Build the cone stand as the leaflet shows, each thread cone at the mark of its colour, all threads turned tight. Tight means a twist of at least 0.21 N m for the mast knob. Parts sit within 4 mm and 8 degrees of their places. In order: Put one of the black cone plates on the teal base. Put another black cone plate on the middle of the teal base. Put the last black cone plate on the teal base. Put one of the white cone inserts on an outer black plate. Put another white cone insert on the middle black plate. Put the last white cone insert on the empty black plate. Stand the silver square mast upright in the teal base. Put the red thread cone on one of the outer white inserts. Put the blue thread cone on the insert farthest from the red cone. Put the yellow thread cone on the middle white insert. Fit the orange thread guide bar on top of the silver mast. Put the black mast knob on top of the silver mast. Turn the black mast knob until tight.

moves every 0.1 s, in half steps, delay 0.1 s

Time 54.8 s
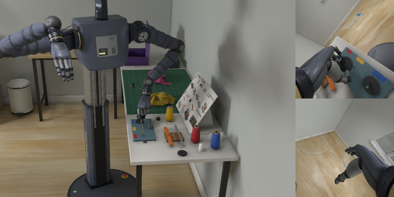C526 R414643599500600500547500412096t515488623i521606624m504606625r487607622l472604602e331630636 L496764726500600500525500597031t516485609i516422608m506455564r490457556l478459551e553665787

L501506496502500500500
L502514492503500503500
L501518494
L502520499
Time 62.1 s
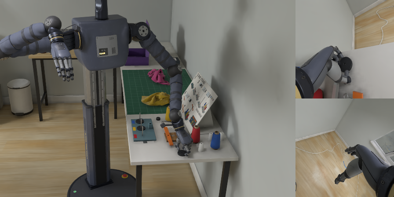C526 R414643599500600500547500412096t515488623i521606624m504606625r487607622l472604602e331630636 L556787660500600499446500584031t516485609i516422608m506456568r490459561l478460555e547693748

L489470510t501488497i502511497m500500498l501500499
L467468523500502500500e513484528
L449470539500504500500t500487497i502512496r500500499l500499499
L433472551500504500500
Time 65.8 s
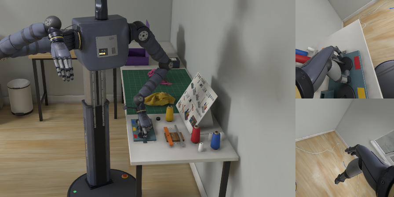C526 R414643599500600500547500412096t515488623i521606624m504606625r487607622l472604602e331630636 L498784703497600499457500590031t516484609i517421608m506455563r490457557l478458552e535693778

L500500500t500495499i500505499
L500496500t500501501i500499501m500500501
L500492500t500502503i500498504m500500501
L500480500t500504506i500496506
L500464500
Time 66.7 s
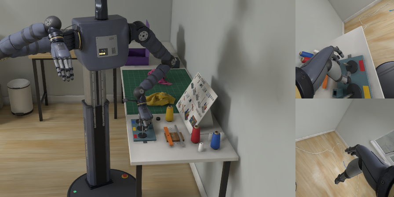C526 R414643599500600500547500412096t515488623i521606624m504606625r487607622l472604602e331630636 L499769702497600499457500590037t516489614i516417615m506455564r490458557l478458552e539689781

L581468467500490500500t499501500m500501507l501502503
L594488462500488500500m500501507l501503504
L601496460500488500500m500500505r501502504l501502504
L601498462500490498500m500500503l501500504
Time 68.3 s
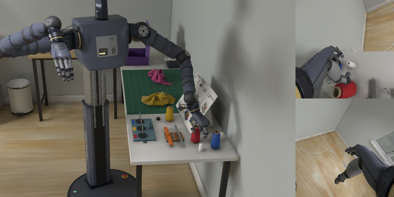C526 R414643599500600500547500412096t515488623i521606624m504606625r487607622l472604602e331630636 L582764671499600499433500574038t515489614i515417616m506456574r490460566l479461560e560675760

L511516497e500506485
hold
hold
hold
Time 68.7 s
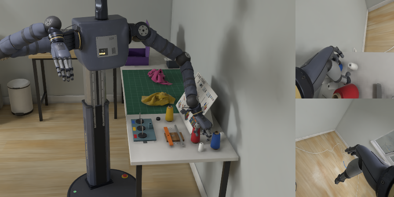C526 R414643599500600500547500412096t515488623i521606624m504606625r487607622l472604602e331630636 L584766670500600500432500573038t515490614i515417616m506456574r490460566l479461560e560676757

L500500500500498500500i500499500
Lt500502503i500496503m500500505
Lt502509507i502489508m499495523
Lt503516509i504483508m498475542
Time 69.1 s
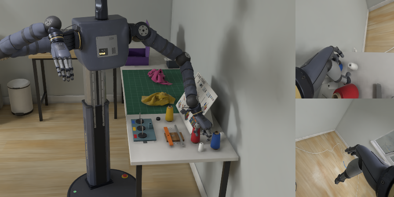C526 R414643599500600500547500412096t515488623i521606624m504606625r487607622l472604602e331630636 L584766670500600500431500573041t515491616i515414618m506457578r490460566l479461560e560677757

Lt498518506i508483505m499451542
Lt501512502m500450526
Lt499506499m502465507
Lm502482500
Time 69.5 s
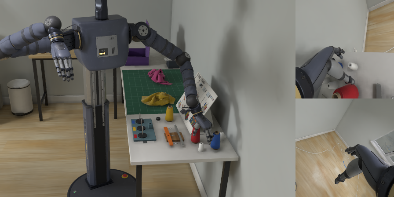C526 R414643599500600500547500412096t515488623i521606624m504606625r487607622l472604602e331630636 L584766670500600500431500573095t516511624i523395624m505406626r490460566l479461560e560677757

hold
Lt499501500
hold
hold
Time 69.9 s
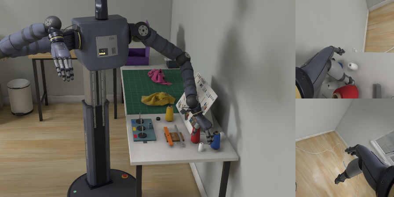C526 R414643599500600500547500412096t515488623i521606624m504606625r487607622l472604602e331630636 L584766670500600500431500573096t515512623i524394624m507394625r490460566l479461560e560677757

hold
L500502500t500496501i500508501m500504500
L500504500t500488501i500517501m500512500
L500506500i500515501m500512500
Lt500487500i500513500m500512500
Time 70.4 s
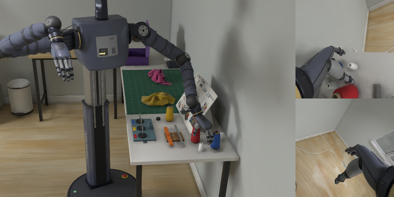C526 R414643599500600500547500412096t515488623i521606624m504606625r487607622l472604602e331630636 L584767670500600500431500573090t515507624i524404625m506399625r490460566l479461560e560677757

L498504500t500488500i500513500m500512500
L500506500t500487500i500512500m500512500
L500506500t500487500i500505500m500512500
L500504500t500489500i500505500m500511500
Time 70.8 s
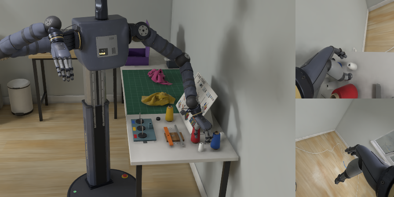C526 R414643599500600500547500412096t515488623i521606624m504606625r487607622l472604602e331630636 L584768670500600500431500573057t515491624i524422625m506416625r490460566l479461560e559678756

L500504500t500498500i500503500m500501500r500499499
L500504500t501490499i500509499m500504499r500499498l500500498
L500504500t500501500i500501500m500501500r499500500l501500500
L500508500t501490499i500504500m500507499r500500499l500500499
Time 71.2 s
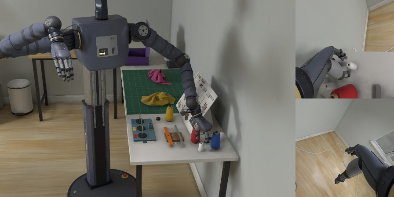C526 R414643599500600500547500412096t515488623i521606624m504606625r487607622l472604602e331630636 L584769669500600500431500573040t515481624i524428625m506423625r490460565l479461559e559678756

L500524500t500501500i500497500m500501500r500500501l500500501
L500538500i500498500
L498538500
L500528500
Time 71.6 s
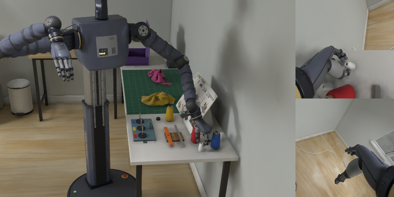C526 R414643599500600500547500412096t515488623i521606624m504606625r487607622l472604602e331630636 L584774669500600500431500573035t516478624i524428625m506427625r490460566l479461559e557681754

L500514500
hold
hold
hold
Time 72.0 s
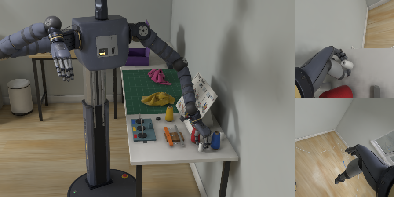C526 R414643599500600500547500412096t515488623i521606624m504606625r487607622l472604602e331630636 L584778669500600500431500573037t515479624i524427625m506427625r490460566l479461559e555684752

Lt500496500i500504500m500504500
hold
Li500504500m500504500
Lt500497500i500504500m500504500
Li500504500m500504500
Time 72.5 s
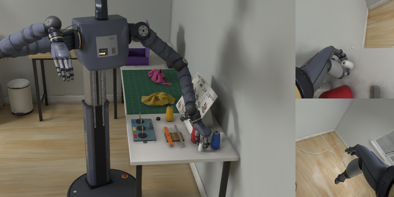C526 R414643599500600500547500412096t515488623i521606624m504606625r487607622l472604602e331630636 L584778669500600500431500573030t516475624i524431625m506431625r490460566l479461559e555684753

Lt499497500i500504500m500504500
Lt499497500i500504500m500504500
Lt500502500i500505500m500504500
Lt501496499i500502499m500501499
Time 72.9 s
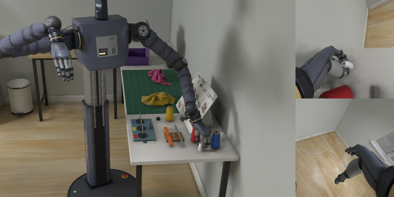C526 R414643599500600500547500412096t515488623i521606624m504606625r487607622l472604602e331630636 L584778669500600500431500573024t515474624i524435625m506435625r490460566l479461559e555684753

Lt502485496i499505498m500505498r500500498l500500498
Lt502475492i498508497m499508496r500500497l501500497
Lt502475492i498511497m499510496r500500497
Li498512496m499511495r500500497l501499497
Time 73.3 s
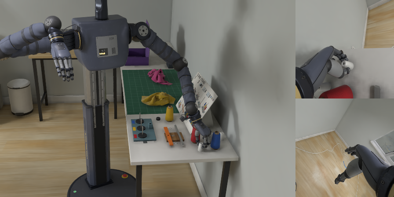C526 R414643599500600500547500412096t515488623i521606624m504606625r487607622l472604602e331630636 L584778669500600500431500573020t515471623i523436625m506436625r490460564l479461557e555684753

Lr500500497
Lr500500497l500500498
Lr500500497l500500498
hold
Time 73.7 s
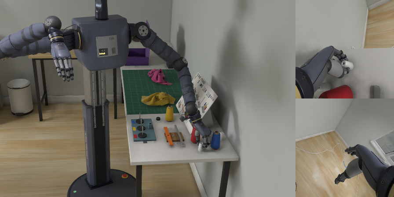C526 R414643599500600500547500412096t515488623i521606624m504606625r487607622l472604602e331630636 L584778669500600500431500573020t515471624i523436625m505436625r490460560l479460554e555684753

L500492500m500511496r500499497l500499498
L500476500
L500454500
L500434500r499499499l500499499
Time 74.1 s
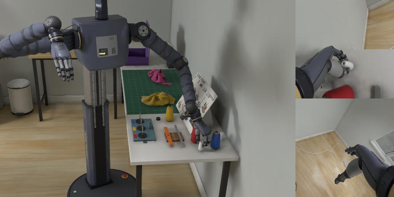C526 R414643599500600500547500412096t515488623i521606624m504606625r487607622l472604602e331630636 L584773669500600500431500573020t515471624i523436625m506436625r491459557l479459552e557681755

L495418505500504500500
L486408515500512498500e534432538
L469416531503524497500r500498499
L450434549505538497500
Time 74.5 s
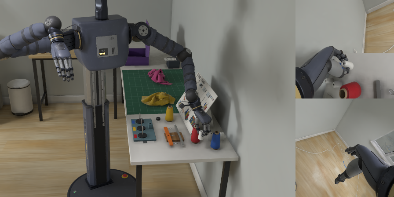C526 R414643599500600500547500412096t515488623i521606624m504606625r487607622l472604602e331630636 L582756672501600500436501577020t515471624i523436625m506436625r490458556l478458551e562671760

L434456564505546497500
L429474568505552497500
L426486572505554497500
L424492571505552497500
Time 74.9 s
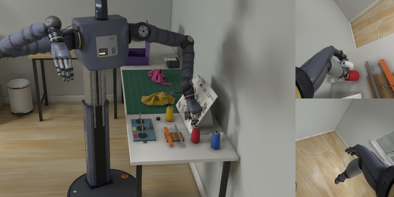C526 R414643599500600500547500412096t515488623i521606624m504606625r487607622l472604602e331630636 L568747686505600503467499595020t515471624i523436625m506436625r490457556l478458551e566655772

L422498571503548497500
L422500569503546497500
L420504570503544497500
L419508568501542496500t501477492i499512496
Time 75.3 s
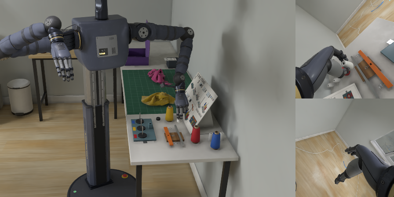C526 R414643599500600500547500412096t515488623i521606624m504606625r487607622l472604602e331630636 L551746701510599502503497600020t515471624i523436625m506436625r490457556l478458551e566643779

L419512566500538498500
L419516566500536498500
L419516566500534500500
L419514566501534502500
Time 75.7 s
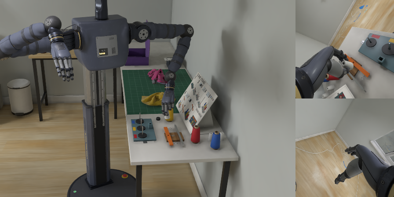C526 R414643599500600500547500412096t515488623i521606624m504606625r487607622l472604602e331630636 L532749716512599499532497595020t514471624i524437625m506436625r490457556l478458551e565639781

L422510565501534502500
L421508566503536505500
L421508566504536507500
L423506567504536509500
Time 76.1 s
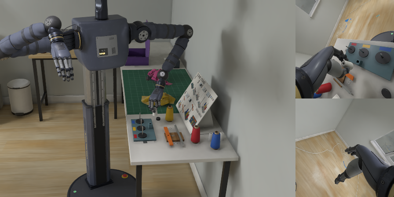C526 R414643599500600500547500412096t515488623i521606624m504606625r487607622l472604602e331630636 L515751730509600498556497583020t514471624i524437625m506436625r490457556l478458551e564640782

L425504566504534509500
L430506563504534509500
L443512552504530509500
L462516536504524507500
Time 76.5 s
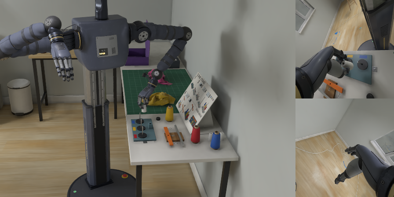C526 R414643599500600500547500412096t515488623i521606624m504606625r487607622l472604602e331630636 L498753745502600499576499565020t514471624i524437625m506436625r490457556l478458551e563644784

L479514517503514505500
hold
hold
hold
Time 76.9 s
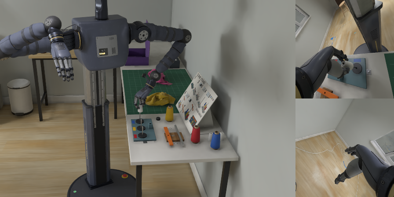C526 R414643599500600500547500412096t515488623i521606624m504606625r487607622l472604602e331630636 L494755748499600500581501558020t514471624i524437625m506436625r490457556l478458551e562647784

hold
L498508501
L496518501
L498522500
L500524500
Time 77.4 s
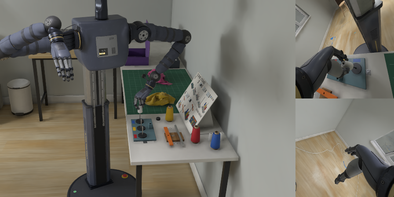C526 R414643599500600500547500412096t515488623i521606624m504606625r487607622l472604602e331630636 L494757748499600500581501558020t514471624i524437625m506436625r490457556l478458551e562649784

L500534500
L500546500
L500550500
L500548500
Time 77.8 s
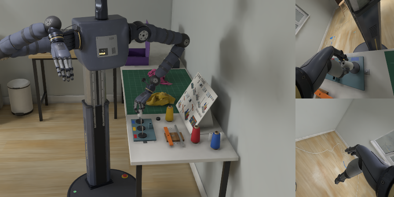C526 R414643599500600500547500412096t515488623i521606624m504606625r487607622l472604602e331630636 L494765748499600500581500558020t514471624i524437625m506436625r490457556l478458551e560656784

L500536500
L500522502
L500510500t503477492
hold
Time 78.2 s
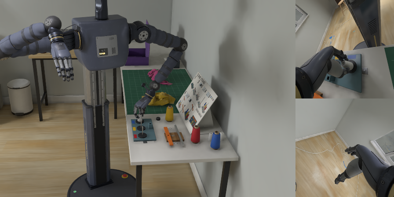C526 R414643599500600500547500412096t515488623i521606624m504606625r487607622l472604602e331630636 L493773748499600500581501558020t514471624i524437625m506436625r490457556l478458551e557662785

hold
hold
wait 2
L502502500500500498500
hold
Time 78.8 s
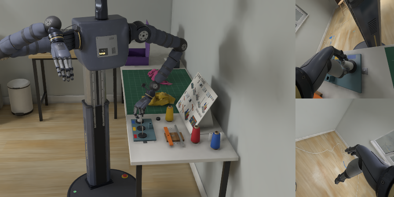C526 R414643599500600500547500412096t515488623i521606624m504606625r487607622l472604602e331630636 L493773748499600500581500558020t515471624i524437625m506436625r490457556l478458551e557662784

hold
Lt503479494i498511497
L502500500t501490498i499505499m500505499
L502498500t500501500i500499500m500499500
L502496500t500501500i500498500m500498500
L500482500t500502500i500497500m500497500
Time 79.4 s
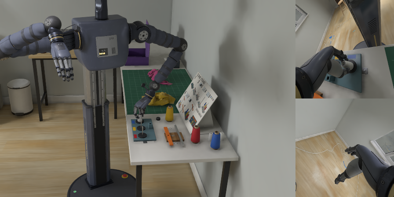C526 R414643599500600500547500412096t515488623i521606624m504606625r487607622l472604602e331630636 L494773748500600500581500558022t515473624i524436625m506435625r490457556l478458551e557662784

L500466500t500503500i500497500m500496500
L500444500t500506500i500494500m500494500r500501502l500501501
L502426499i500494500r500502506l500501503
L523422489499488498500r500501504l500501503
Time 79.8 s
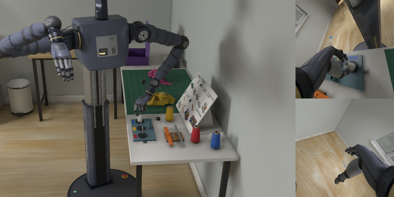C526 R414643599500600500547500412096t515488623i521606624m504606625r487607622l472604602e331630636 L494765748500600500581500558030t514476624i524431625m506430625r490457556l478459551e560656784

L549428479500472494500r500503504l501502506
L568454470500458492500m501499500r500502504l501501504
L585480458499450489500l501501504
L594494454499448489500r500500502
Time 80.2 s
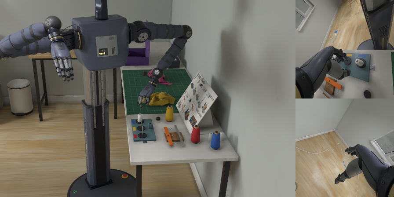C526 R414643599500600500547500412096t515488623i521606624m504606625r487607622l472604602e331630636 L503751744504600501568497573037t514479624i524427625m506427625r490460563l479461557e564640784

L596500454499448487500r500500502
L596502456499450487500
L596502456499452489500r500499501
L596502454501456490500
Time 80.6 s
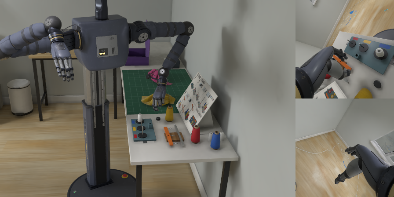C526 R414643599500600500547500412096t515488623i521606624m504606625r487607622l472604602e331630636 L527750733513599504531492595038t514479624i524427625m507427625r490461565l479461559e565634781

L596502454501460490500
L598502457498462491500
L596502456498462491500
L596502454501462490500
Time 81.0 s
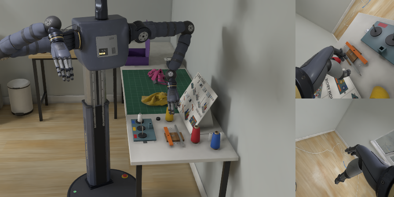C526 R414643599500600500547500412096t515488623i521606624m504606625r487607622l472604602e331630636 L547751724517598508503491600038t514479624i524427625m507427625r490460566l479461559e565634781

L596502454501462490500
L596502454500460492500
L596502454500460492500e500538492
L596502456501458490500
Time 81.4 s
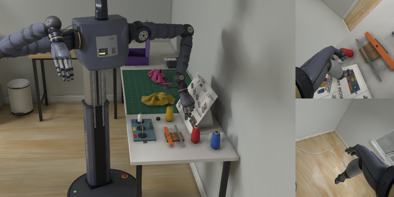C526 R414643599500600500547500412096t515488623i521606624m504606625r487607622l472604602e331630636 L569751714520597514473492596038t514479624i524427625m507427625r490460566l479461559e565640781

L596502454499456489500
L594510456499454489500
L592520455501454488500
L575544464501456490500
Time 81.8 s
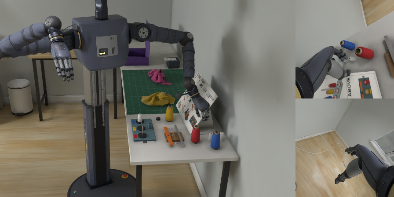C526 R414643599500600500547500412096t515488623i521606624m504606625r487607622l472604602e331630636 L590752705521596520442495581038t514480624i524427625m507427625r490460566l479461559e565652776

L556564475501462490500
L530560487500474492500
L510544494499484496500
L502524500
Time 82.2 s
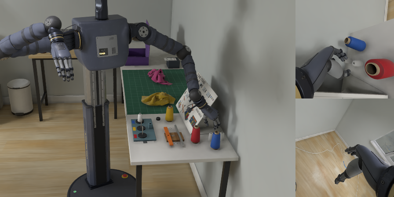C526 R414643599500600500547500412096t515488623i521606624m504606625r487607622l472604602e331630636 L603765699520594527421499561038t514480624i524427625m507427625r490460566l479461559e560673765

L500508502
hold
hold
L499512498
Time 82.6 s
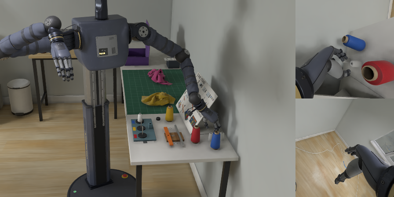C526 R414643599500600500547500412096t515488623i521606624m504606625r487607622l472604602e331630636 L603767699520594527420500560038t514480624i524427625m507427625r490460566l479461559e560674765

L499524496
L499536498
L499542498
L498538500
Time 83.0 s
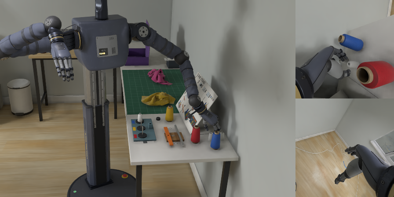C526 R414643599500600500547500412096t515488623i521606624m504606625r487607622l472604602e331630636 L603772698520594527420500560038t514480624i524427625m507427625r490460566l479461559e558677763

L500528500
L500514500
hold
hold
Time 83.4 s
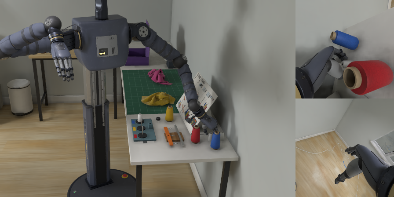C526 R414643599500600500547500412096t515488623i521606624m504606625r487607622l472604602e331630636 L603778698520594527420500560038t514480624i524427625m507427625r490460566l479461559e556681760

Lt501496500i500504500m500504500
Lt501495500i500505500m500505500
Li500505500m500505500
Lt500496500i500505500m500505500
Lt500497500i500505500m500505500
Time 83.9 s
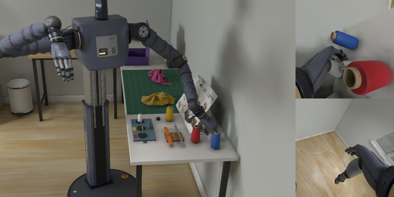C526 R414643599500600500547500412096t515488623i521606624m504606625r487607622l472604602e331630636 L603778698520594527420500560029t515475624i524432625m507431625r490460566l479461559e556681760

Lt500497500i500505500m500505500
Lt500501500i500503500m500501500
Lt501491498i499503499m499504498r500500499
Lt502480494i498507497m499508496r500500497l500500498
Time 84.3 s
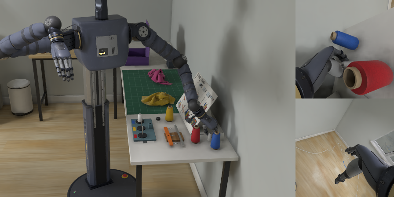C526 R414643599500600500547500412096t515488623i521606624m504606625r487607622l472604602e331630636 L603778698520594527420500560024t515475624i524436626m507435626r490460566l479461559e556681760

Lt502473491i498511496m499511495l501500497
Lt502476492r500500497
L500500500t502476492i498512496m500511495r500500497l501499497
Lr500500497
